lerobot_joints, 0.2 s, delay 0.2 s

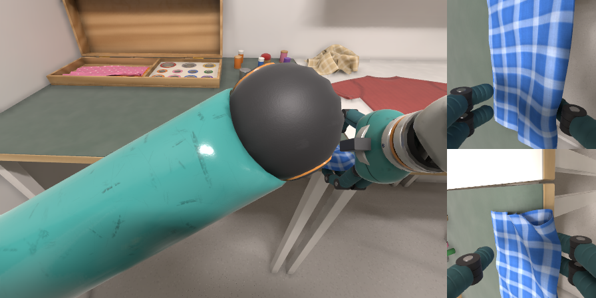R joints 92 49 -118 120 12 -65 -59, 479 -138 26, 69 8 -72, -72 -10 -69, 52, tips 0 -35 146, 12 34 147, -12 34 147. L joints 32 7 -46 106 -20 -93 59, 458 20 21, 68 10 -73, -73 -8 -68, 53, tips 0 35 146, 12 -35 147, -12 -35 147. Torso joints 468. Base. Head 10 42. Camera 190 15 264, 73 13 -67, 18 -98 0
{"right_j1.pos": 91.7, "right_j2.pos": 48.5, "right_j3.pos": -117.6, "right_j4.pos": 119.5, "right_j5.pos": 12.0, "right_j6.pos": -65.1, "right_j7.pos": -58.6, "right_grip.pos": 42, "right_thumb_x.pos": 0.0, "right_thumb_y.pos": -35.4, "right_thumb_z.pos": 145.6, "right_index_x.pos": 11.5, "right_index_y.pos": 34.2, "right_index_z.pos": 147.0, "right_middle_x.pos": -11.5, "right_middle_y.pos": 34.2, "right_middle_z.pos": 146.9, "left_j1.pos": 31.8, "left_j2.pos": 6.9, "left_j3.pos": -46.2, "left_j4.pos": 105.7, "left_j5.pos": -20.0, "left_j6.pos": -92.9, "left_j7.pos": 58.8, "left_grip.pos": 42, "left_thumb_x.pos": 0.0, "left_thumb_y.pos": 35.2, "left_thumb_z.pos": 145.8, "left_index_x.pos": 11.5, "left_index_y.pos": -34.6, "left_index_z.pos": 146.6, "left_middle_x.pos": -11.5, "left_middle_y.pos": -34.7, "left_middle_z.pos": 146.6, "t1.pos": 468.2, "forward.pos": 0.0, "left.pos": 0.0, "turn_left.pos": 0.0, "pan.pos": 10.1, "tilt.pos": 42.0}

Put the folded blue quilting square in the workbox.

{"right_j1.pos": 91.1, "right_j2.pos": 48.3, "right_j3.pos": -117.7, "right_j4.pos": 119.8, "right_j5.pos": 11.3, "right_j6.pos": -65.7, "right_j7.pos": -58.3, "right_grip.pos": 29, "right_thumb_x.pos": 0.0, "right_thumb_y.pos": -27.4, "right_thumb_z.pos": 145.6, "right_index_x.pos": 11.5, "right_index_y.pos": 25.3, "right_index_z.pos": 147.1, "right_middle_x.pos": -11.5, "right_middle_y.pos": 25.4, "right_middle_z.pos": 147.0, "left_j1.pos": 31.2, "left_j2.pos": 6.9, "left_j3.pos": -46.6, "left_j4.pos": 105.9, "left_j5.pos": -20.5, "left_j6.pos": -92.8, "left_j7.pos": 59.1, "left_grip.pos": 29, "left_thumb_x.pos": 0.0, "left_thumb_y.pos": 26.2, "left_thumb_z.pos": 145.8, "left_index_x.pos": 11.5, "left_index_y.pos": -26.8, "left_index_z.pos": 146.7, "left_middle_x.pos": -11.5, "left_middle_y.pos": -26.9, "left_middle_z.pos": 146.6, "t1.pos": 468.2, "forward.pos": 0.1, "left.pos": 0.0, "turn_left.pos": 0.0, "pan.pos": 10.1, "tilt.pos": 42.0}
